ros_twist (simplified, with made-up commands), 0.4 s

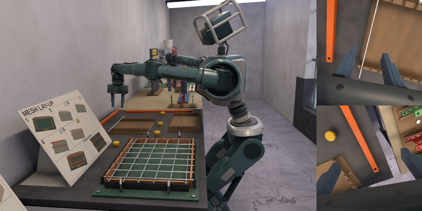R 329 -339 161, -1 -1 -100, -19 -98 1, 110. L 611 22 125, 10 0 -100, -100 0 -10, 44. Base. Camera 146 1391 436, 16 -96 -22, -99 -15 -5

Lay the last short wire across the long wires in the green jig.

right_twist: {linear: {x: 0.000, y: 0.000, z: 0.000}, angular: {x: 0.00, y: 0.00, z: 0.00}}
right_gripper: {position: 0.110}
left_twist: {linear: {x: 0.007, y: 0.002, z: -0.058}, angular: {x: 0.00, y: 0.00, z: 0.00}}
left_gripper: {position: 0.018}
cmd_vel: {linear: {x: 0.000, y: 0.000}, angular: {z: 0.000}}
